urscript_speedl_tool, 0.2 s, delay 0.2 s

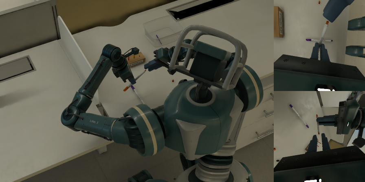R 57 1295 1259, -74 66 13, -67 -71 -20, 16. L -14 1354 1236, 40 91 11, 30 -1 -95, 8. Base. Camera 1466, 0 76 66, 100 0 0

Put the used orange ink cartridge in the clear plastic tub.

speedl(in_tool([0.012, 0.000, 0.024, 0.00, 0.00, 0.00]), a=5) # right
rq_move(218) # right
speedl(in_tool([0.000, 0.000, 0.000, 0.00, 0.00, 0.00]), a=5) # left
rq_move(255) # left
set_base([0.000, 0.000, 0.00])
